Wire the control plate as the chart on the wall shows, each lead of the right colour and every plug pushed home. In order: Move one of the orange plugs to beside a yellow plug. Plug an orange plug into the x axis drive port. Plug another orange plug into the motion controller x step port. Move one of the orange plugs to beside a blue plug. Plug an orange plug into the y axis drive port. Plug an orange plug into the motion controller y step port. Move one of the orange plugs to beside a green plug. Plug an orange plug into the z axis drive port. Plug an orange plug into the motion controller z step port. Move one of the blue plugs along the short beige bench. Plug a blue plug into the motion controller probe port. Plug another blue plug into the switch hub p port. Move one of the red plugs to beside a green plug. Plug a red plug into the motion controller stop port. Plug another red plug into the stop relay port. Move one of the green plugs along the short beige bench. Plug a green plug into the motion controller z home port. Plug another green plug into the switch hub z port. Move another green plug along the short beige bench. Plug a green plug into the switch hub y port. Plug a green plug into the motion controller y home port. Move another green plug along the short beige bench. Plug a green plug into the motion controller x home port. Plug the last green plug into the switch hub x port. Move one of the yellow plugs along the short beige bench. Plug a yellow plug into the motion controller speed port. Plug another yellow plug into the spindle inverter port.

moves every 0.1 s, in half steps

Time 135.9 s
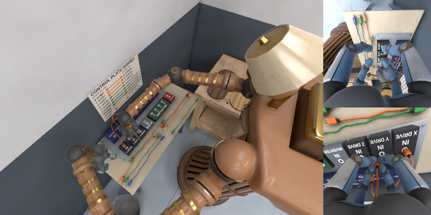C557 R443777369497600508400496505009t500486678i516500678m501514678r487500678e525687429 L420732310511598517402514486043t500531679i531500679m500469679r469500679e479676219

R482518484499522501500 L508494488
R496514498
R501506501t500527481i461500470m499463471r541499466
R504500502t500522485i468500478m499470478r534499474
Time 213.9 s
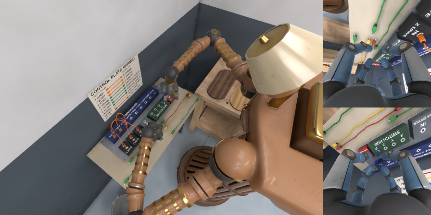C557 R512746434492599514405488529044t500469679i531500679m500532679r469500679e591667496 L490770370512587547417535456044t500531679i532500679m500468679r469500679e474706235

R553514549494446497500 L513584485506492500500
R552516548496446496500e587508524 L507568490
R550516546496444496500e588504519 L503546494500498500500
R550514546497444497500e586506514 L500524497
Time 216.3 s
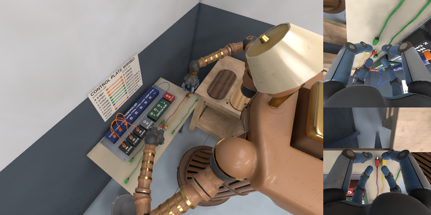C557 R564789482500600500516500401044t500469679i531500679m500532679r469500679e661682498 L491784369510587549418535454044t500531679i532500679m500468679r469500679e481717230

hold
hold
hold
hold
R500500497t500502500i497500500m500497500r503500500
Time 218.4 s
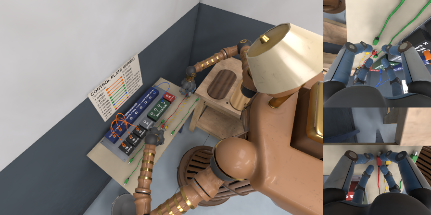C557 R558797477500600500516500401034t500473679i526500678m500526679r473500679e654690499 L491784369510587549418535454044t500531679i532500679m500468679r469500679e481717230

R500518497
R500518497
R499516499i504501503
Ri505502504m501500500
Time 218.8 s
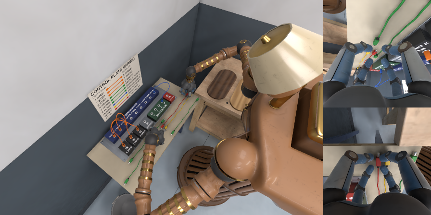C557 R559797477501600500516500401035t500473679i524499676m500527679r473500679e653690499 L492784369510586549418536455044t500531679i532500679m500468679r469500679e481717230

Ri506502505
hold
Ri506502506
Ri507502506m500499500
R499512499i508502507
R499508499
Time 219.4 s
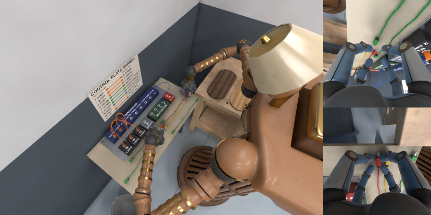C557 R559797477502600501516500401035t500473679i524500677m500528679r473500679e653690499 L491784369510586549418536454044t500531679i532500679m500468679r469500679e481717230

R499498499i509502507m500498499
R500484500497500506500i509501506
R507470505i506500503
R522464515i497499497m499500500
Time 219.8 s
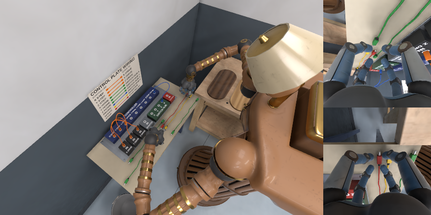C557 R558794478500600499516499401034t500473679i533501684m500526679r473500679e655688499 L491784369510587549418536454044t500531679i532500679m500468679r469500679e481717230

R530472521500500503500i495499496
R526484522i495499496
R516494515e511488498 L501500499
R508498506
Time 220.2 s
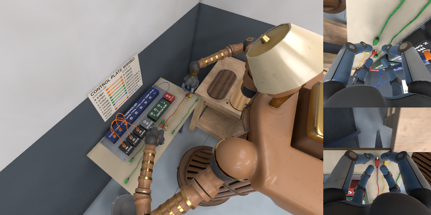C557 R564790482498600499516500401034t500473679i527500679m500526679r473500679e662684497 L492784369510587549418535454044t500531679i532500679m500468679r469500679e481717230

hold
hold
hold
R503482500494508505500t500497500i502500500m500503500r497500500 L504498507494504503500t500497500i497500500m500504500r504500500
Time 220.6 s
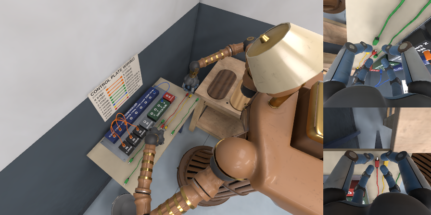C557 R564790483498600499516499401034t500473679i527500679m500526679r473500679e662684497 L491784369510587549418536454044t500531679i532500679m500468679r469500679e481717230

R506462503485516514500t500496500i504500500m500505500r495500500 L506500519487510504500t500494500i495500500m500506500r506500500
R510438507475526523500t500496500r496500500 L510502534476520506500i495500500e446498598
R512420508466536531500 L511504547466526510500t500496498i494500497m500506497r506500497e446518634
R512418508466538537500 L515504554464530514500t500488494i483500492m500518491r518500491e454524654
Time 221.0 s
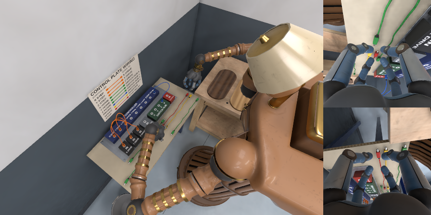C557 R565777483481597484498483401043t500469679i531500679m500531679r469500679e680685490 L493785375512594532411524461032t500526679i526500679m500474679r474500679e471717250

R511428506470536536500 L517504555464532517500t500499500i499500500m500501500r501500500e463518661
R508456503479526527500 L516510550465530518500t500502502r496500503e468494660
R504484499488516516500 L514516544468526518500
R500498497494506508500 L507518531480518513500
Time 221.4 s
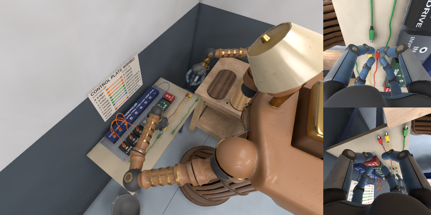C557 R566767484458588476483466407043t500469679i531500679m500531679r469500679e696692479 L496787386503600505402504479029t500524679i524500678m500476678r476500679e464716282

L505516514491510508500
L501508501
L502502496499500501500
hold
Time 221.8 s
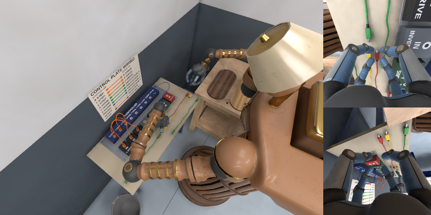C557 R566767484457587475484465408043t500469679i531500679m500531679r469500679e697693478 L496790388500600500401500483030t500525679i525500678m500475679r475500679e464715289

hold
R501500499
hold
hold
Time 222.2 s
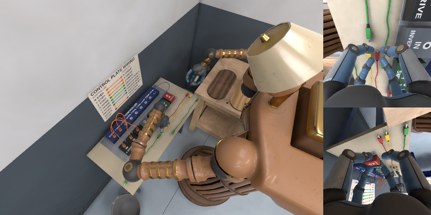C557 R566767484457587475484465408043t500469679i531500679m500531679r469500679e697693478 L496790388500600500401500483030t500525679i525500678m500475679r475500679e464715289

R500498494
hold
hold
hold
R497506497503496494500t500496500i504500500m500504500r496500500 L498496489506496497500t500506500i505500501m500494500r495500500
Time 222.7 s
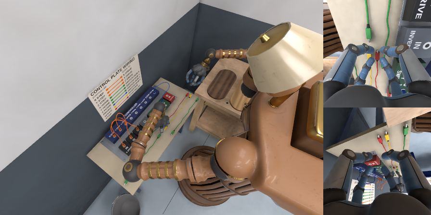C557 R566767484457587475484465408043t500469679i531500679m500531679r469500679e697693478 L496790388500600500401500483030t500525679i525500678m500475679r475500679e464715289

R496514496509488486500 L495494477513488493500t500507500i506500501m500493500r494500500
R492524494517478477500 L489492461523480487500
R487534495524470470500 L487488450530476483500t500502500i503500500e524520369
R485540492530468467500 L487486444533472483500e523490357
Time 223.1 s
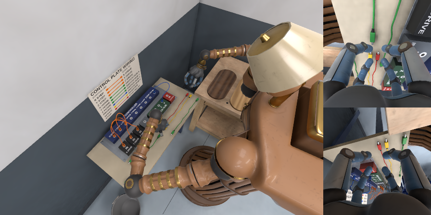C557 R565772484471593478491475404051t500465679i535500679m500535679r465500679e684686488 L495789383506599513404510472043t500531679i530500679m500469679r470500679e467719268

R486546494530468467500 L488486446535470485500e532480357
R490552495528472474500 L490486447535472487500e553502362
R493558495525476480500 L492488453533476489500e564512374
R497546494516484488500 L496490463524482491500e554510407
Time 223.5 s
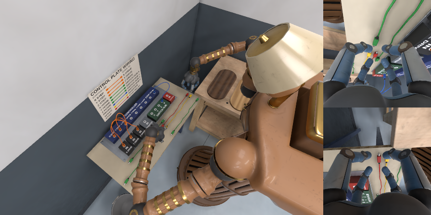C557 R563784484496600495511495401051t500465679i535500679m500535679r465500679e663682497 L492786373511591539414528458044t500531679i531500679m500469679r469500679e477718238

R499530496 L497492476516488496500e539512442
R501514499501500499500 L499496490509494498500
R501504501501500499500
L500500497
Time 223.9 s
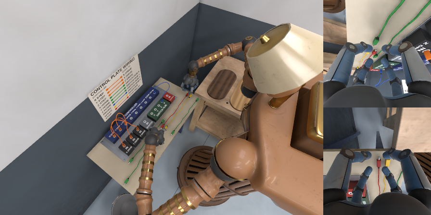C557 R563790484500600500515500401051t500465679i535500679m500535679r465500679e659683498 L491784369510586550418536455044t500531679i531500679m500469679r469500679e483720230

hold
hold
hold
R503496497
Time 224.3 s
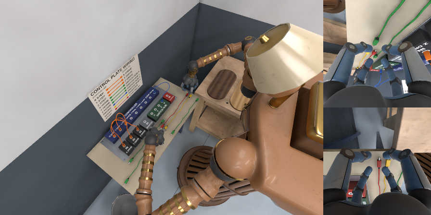C557 R562790484500600500516500401051t500465679i535500679m500535679r465500679e659683498 L491784369510586549418536455044t500531679i531500679m500469679r469500679e483720230

hold
hold
hold
R492502488
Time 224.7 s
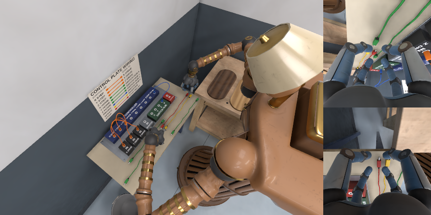C557 R562790484500600500515500401051t500465679i535500679m500535679r465500679e660683498 L491784369510586549418536455044t500531679i531500679m500469679r469500679e483720230

R484508477
R481516471
R481522471
R488526481501498501500
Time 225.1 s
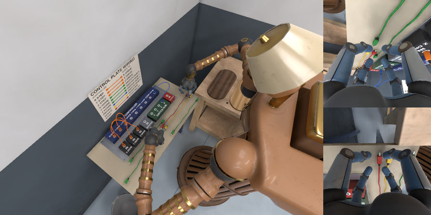C557 R558794478500600500516500401051t500465679i535500679m500535679r465500679e654687499 L491784369510586549418536455044t500531679i531500679m500469679r469500679e483720230

R498528491e484514501
R502524496
R500516497
R503508494
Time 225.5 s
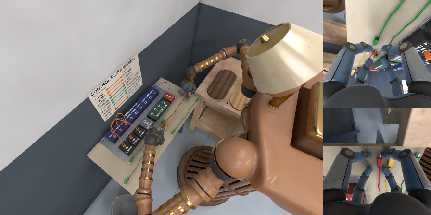C557 R558799478500600500516500401051t500465679i535500679m500535679r465500679e653690499 L491784369510586549418536455044t500531679i531500679m500469679r469500679e483720230

R507502490
hold
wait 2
R501498499
Rt500503500i497500500m500498500r503500500
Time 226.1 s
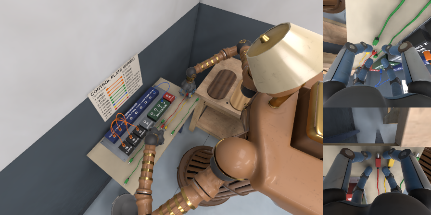C557 R559799477500600500516500401051t500465679i535500679m500535679r465500679e653690499 L491784369510586549418536455044t500531679i531500679m500469679r469500679e483720230

Rt500505500i494500500m500495500r505500500
Rt500505500r505500500
Rt500505500i494500500m500495500r505500500
Rt500505500i494500500m500495500r505500500
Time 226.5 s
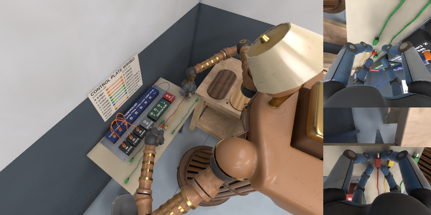C557 R559799477500600500516500401039t500471679i528500679m500530679r471500679e653690499 L491784369510586549418536455044t500531679i531500679m500469679r469500679e483720230

Rt500505500i494500500m500495500r505500500
Rt500505500i494500500m500495500r505500500
Rt500505500i494500500m500495500r506500500
Rt500505500i494500500m500495500r506500500
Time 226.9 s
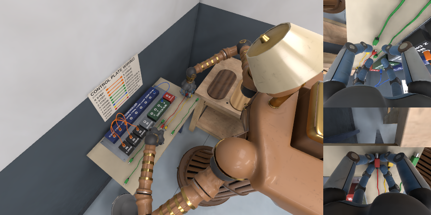C557 R559799477500600500516500401029t500476680i523500680m500525679r476500679e653690499 L491784369510586549418536455044t500531679i531500679m500469679r469500679e483720230

Rt500500499i499500499m500495500r506500500
Rt500507497i490500495m500492496r508500496
Rt500519489i472499483m500475484r525500484
Rt500529482i459499471m500462472r538501471
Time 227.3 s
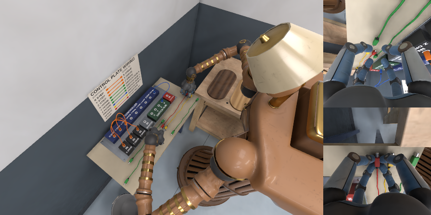C557 R559799477500600500516500401018t500481677i517505677m502519676r483496677e653690499 L491784369510586549418536455044t500531679i531500679m500469679r469500679e483720230

Rt500530479i457496466m498460468r540503468
Rt500527482i462489470m495464474r534509474
Ri464487471r531513476
Rt500525482i465485472m498465474r531515476
R501496499i465484471r531516476
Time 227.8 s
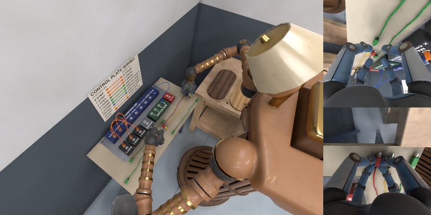C557 R559799477500600500516500401013t500484676i513509675m501516675r487491674e653690499 L491784369510586549418536455044t500531679i531500679m500469679r469500679e483720230

R500486497i465483471m497465473r531517476
R499470496i464481471r531519476
R496448490
R492426483i464479470r531521475
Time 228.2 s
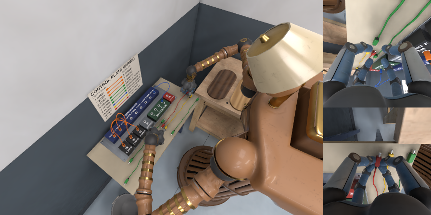C557 R558795476500600500516500401013t500484676i514508676m501516675r487492674e654686499 L491784369510586549418536455044t500531679i531500679m500469679r469500679e483720230

R486414475
R479408465i464477469r531523475
R476406459499500499500i464476469m496465473r531524475e467450508 Le497500503
R476406457t501526482i464475469r531525475e463448507 Le497498503
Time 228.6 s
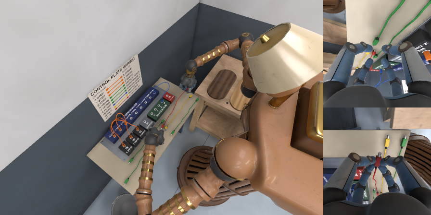C557 R555776470499600501516501401013t500484676i514508676m502516675r487492674e650676501 L491784369510586549418536455044t500531679i531500679m500469679r469500679e483720230

R474408454t501526482i464474469r531526475e463450507
R474410451t501526482i464472468r531527475e459452505
R471414448e449456503
R467416443t501526481m495465473r531528474e443456503
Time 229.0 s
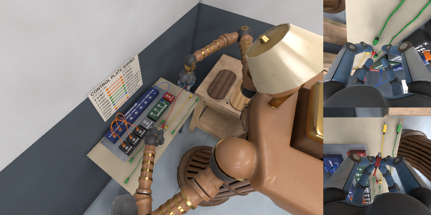C557 R548753459500600501516501401013t500484676i514508676m502516675r487492674e642665502 L491784369510586549418536455044t500531679i531500679m500469679r469500679e483719230

R464420440e435460500
R465424438e434462499
R463428433e428462495
R461432430e421460491
